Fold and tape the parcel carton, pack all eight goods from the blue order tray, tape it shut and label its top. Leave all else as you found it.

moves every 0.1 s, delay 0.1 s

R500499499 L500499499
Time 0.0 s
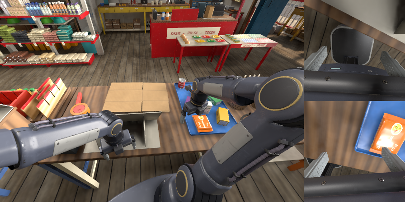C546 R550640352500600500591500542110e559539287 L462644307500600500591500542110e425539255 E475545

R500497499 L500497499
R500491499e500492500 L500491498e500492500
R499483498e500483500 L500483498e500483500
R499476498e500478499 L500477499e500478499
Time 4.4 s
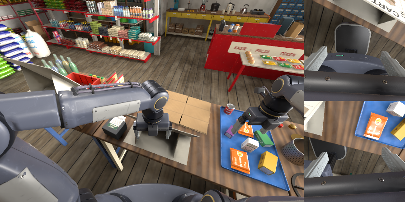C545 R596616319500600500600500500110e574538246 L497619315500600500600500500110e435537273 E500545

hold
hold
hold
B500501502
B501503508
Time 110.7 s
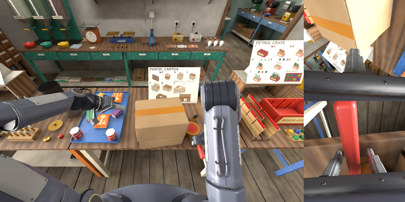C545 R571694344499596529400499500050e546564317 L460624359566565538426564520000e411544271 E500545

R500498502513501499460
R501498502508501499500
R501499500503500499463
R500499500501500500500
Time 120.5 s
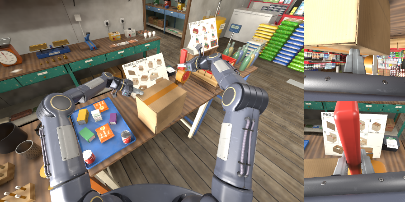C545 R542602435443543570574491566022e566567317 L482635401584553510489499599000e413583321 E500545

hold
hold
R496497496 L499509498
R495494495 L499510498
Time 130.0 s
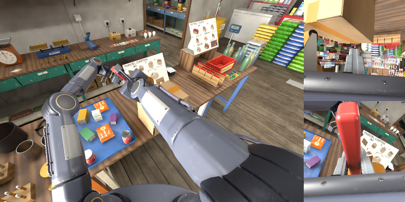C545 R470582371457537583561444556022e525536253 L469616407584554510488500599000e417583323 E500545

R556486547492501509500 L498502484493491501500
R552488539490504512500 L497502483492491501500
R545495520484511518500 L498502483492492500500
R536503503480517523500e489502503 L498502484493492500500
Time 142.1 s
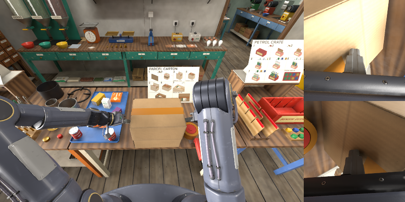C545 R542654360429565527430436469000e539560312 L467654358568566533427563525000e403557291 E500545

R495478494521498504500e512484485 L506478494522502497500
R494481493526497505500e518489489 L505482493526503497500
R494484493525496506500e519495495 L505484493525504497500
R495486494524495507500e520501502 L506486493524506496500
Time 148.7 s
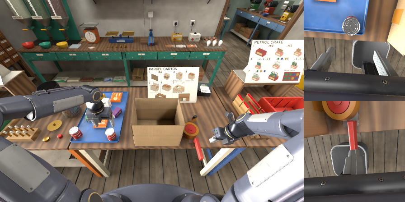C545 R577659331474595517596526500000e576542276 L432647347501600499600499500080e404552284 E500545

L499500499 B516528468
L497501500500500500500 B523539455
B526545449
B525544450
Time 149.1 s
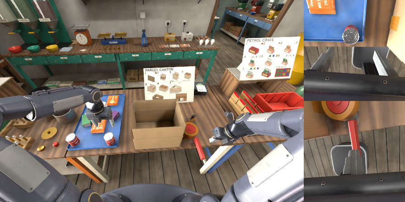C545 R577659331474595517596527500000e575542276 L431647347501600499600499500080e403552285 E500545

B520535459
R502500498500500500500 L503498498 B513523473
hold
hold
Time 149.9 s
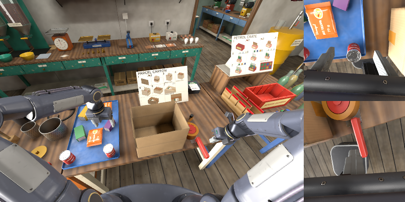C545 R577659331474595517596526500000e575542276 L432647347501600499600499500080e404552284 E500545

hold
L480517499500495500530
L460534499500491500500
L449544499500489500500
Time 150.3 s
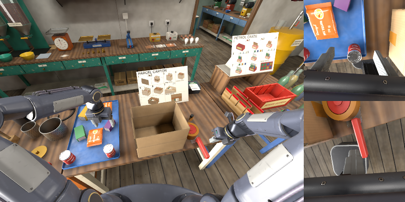C545 R577660331474595517596526500000e575542276 L429650347501600499600499503080e403553285 E500545

L451541499500489500500
L458535498500489500500
L467527499501490500500
L482515499501493501500
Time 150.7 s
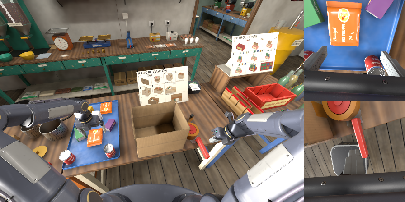C545 R577659331474595517597526500000e576542276 L409667347502600498598499519110e396560288 E500545

L494505499
hold
L500499499
hold
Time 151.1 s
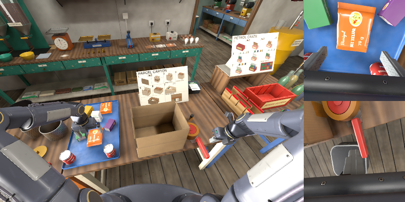C545 R577659331474595517597526500000e576542276 L405671347501600499597499525110e395562289 E500545

L500499501
L500499502500501500500
hold
hold
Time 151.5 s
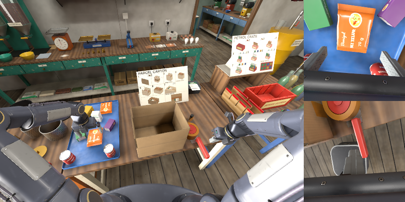C545 R577659331474595517597526500000e576542276 L404671348501600499597499524110e395562289 E500545

hold
L498515503e493513508
L495532507500501500500
L495541506500502499500
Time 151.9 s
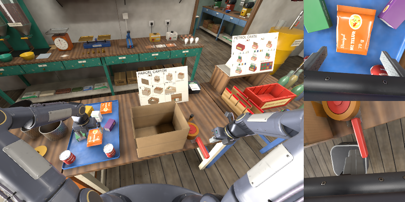C545 R577659331474595517596526500000e575542276 L404676349501600499597499524110e394564290 E500545

L497537503
L499529501
L501522500
L501511499
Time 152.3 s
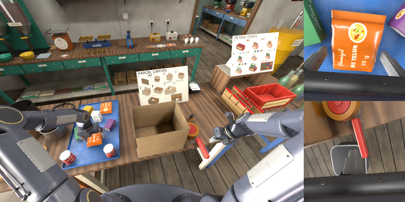C545 R577659331474595517597526500000e576542275 L403689350502600499598499522110e391574298 E500545

hold
L500499499
L500499499500500501475
hold
hold
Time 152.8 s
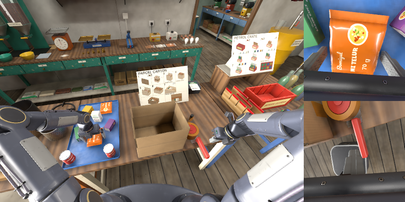C545 R577659331474595517597526500000e576542276 L403692350501600499597499522110e391576299 E500545

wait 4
L500499499500500500494
hold
hold
hold
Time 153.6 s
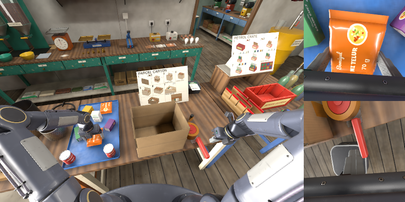C545 R577659331474595517597526500000e576542276 L403692350501600499598499522089e391576299 E500545

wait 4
L501499500
hold
L500499500
hold
hold
L503472500501501500500
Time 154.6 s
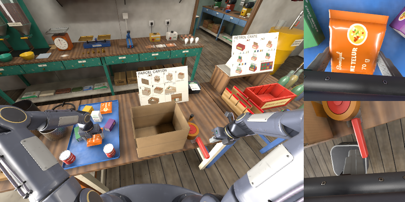C545 R577659331474595517597526500000e576542276 L403692351501600499598499522089e391576300 E500545

L507445500501503500500
L519435499500511500500e510466476
L531440500499519499500e512473481
L540445501499522500500e515477487
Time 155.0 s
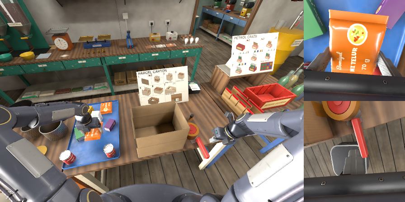C545 R577659331474595517597526500000e576542276 L406675351501600500599499515089e394566292 E500545

L544448501500523500500
L545450500500523500500
L546450500500523499500
L546450501499522500500
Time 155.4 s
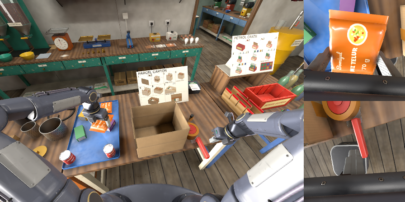C545 R577660331474595517597526500000e576542276 L426650352500600499597499478089e400556287 E500545

L548453501500522500500
L553460501500523500500
L558470501500523500500e514503520
L563483501500523500500e516509529
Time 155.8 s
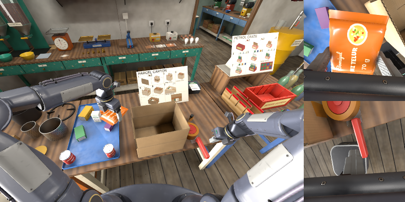C545 R577660331474595517597526500000e576542276 L448632352500600499585500447089e407552288 E500545

L566492502500523499500
L566498501500522499500
L568499501500523500500
L567499501500522500500
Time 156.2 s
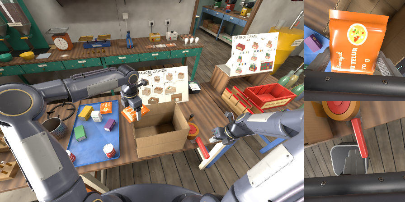C545 R577659331474595517597526500000e575542276 L476628353499600498562499422089e416556301 E500545

L567500501500522499500e542517533
L565505500501523499500e544520531
L561513499501522499500
L551530496501515499500
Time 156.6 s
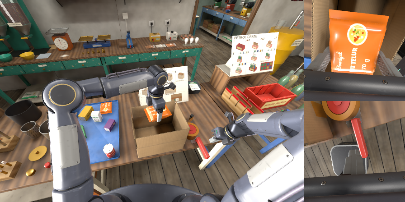C545 R577660331474595517597526500000e575542276 L504630354499600498533499405089e434563315 E500545

L539547493500508500500
L525559492
L514563493e513527516
L507566494e508530516
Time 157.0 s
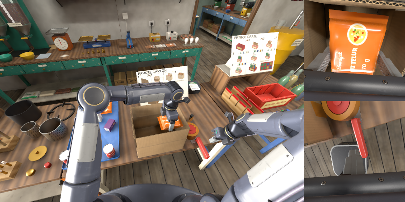C545 R577660331474595517596526500000e575542276 L520651352498600498522499402089e449573323 E500545

L502566496e508531515
L500563497e508530513
L499560498e508531512
L499547499501500499500
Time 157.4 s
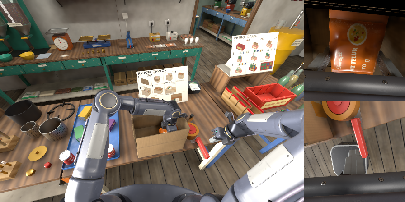C545 R577659331474595517596526500000e575542275 L521679350498600498522498403089e454586330 E500545

L499535499
L499518499
L499506499
hold
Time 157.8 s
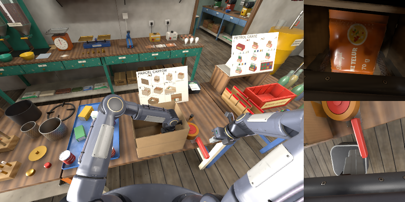C545 R577660331474595517596526500000e575542275 L521691350499600499522499403089e456594332 E500545

hold
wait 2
L498498500
hold
hold
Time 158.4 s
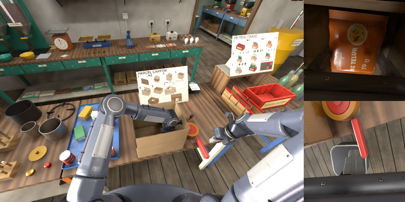C545 R577660331474595517596526500000e575542276 L521691350499600499522499403089e456594332 E500545

hold
L499500499500500500513
hold
L499499499
hold
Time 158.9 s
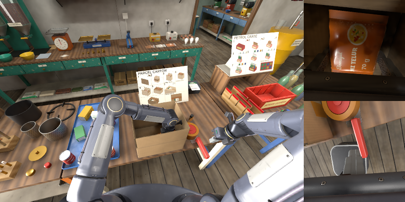C545 R577660331474595517596526500000e575542276 L521692350499600499522499403099e456594332 E500545

hold
hold
L499484499
L499456499
L499434499e488467489
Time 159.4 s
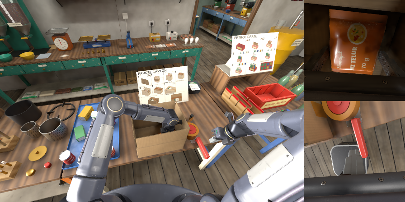C545 R577660331474595517596526500000e575542275 L521689350499600499522499403102e455592332 E500545

L499428499e487468487
L497428500500498500500e488468485
L495427502500494499500e489468483
L489430502500490498500e485469482
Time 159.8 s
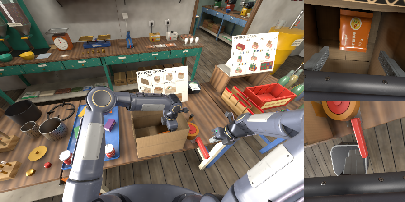C545 R577659331474595517596526500000e575542275 L521660350499600499523499403102e450578326 E500545

L482433500500487498500e480471480
L467445496500485498500e469471477
L449465490501484498500e454472472
L435482484501484498476e444474465
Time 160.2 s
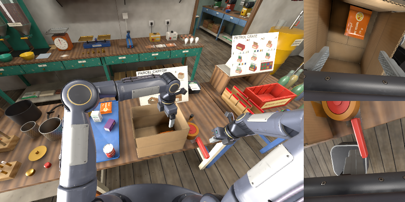C545 R577659331474595517596526500000e575542275 L515635351502600500537499407102e441565317 E500545

L430493481501484498500e444476458
L431499480501484498500e450478452
L430500480501484498500e457479445
L430502480501484498500
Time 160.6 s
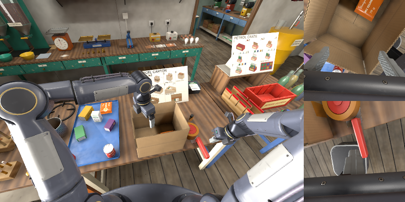C545 R577660331474595517596526500000e575542276 L489628345505600503558499418101e418554299 E500545

L431504481501484498500
L432509481501484499500
L433515482502484499500
L435520482502485499500
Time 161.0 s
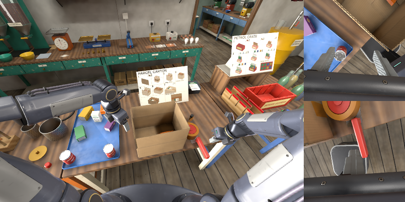C545 R577660331474595517596526500000e576542276 L456631336507599507577499437078e409545273 E500545

L435524482502484499500
L436525482502484499500
L437525482502485500500
L435525482502485500500
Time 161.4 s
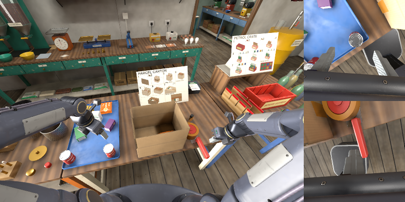C545 R577660331474595517596526500000e576542276 L429640329508599512590498456078e413540257 E500545

L436525482502484500500
L436525482502484500500
L437525483503485500500
L439524483503486500500
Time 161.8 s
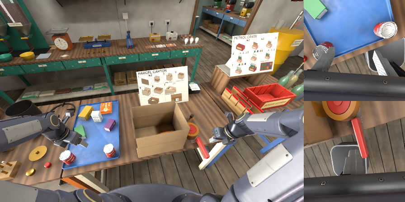C545 R577660331474595517596526500000e576542276 L401651322505599516598498478078e412541256 E500545

L448520485502488501500e478512503
L465513490501492501500
L484506495
hold
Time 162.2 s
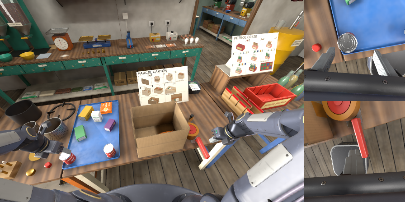C545 R577660331474595517596526500000e576542276 L381660316502598519600499494078e404545257 E500545

hold
hold
L500499499
L499502500
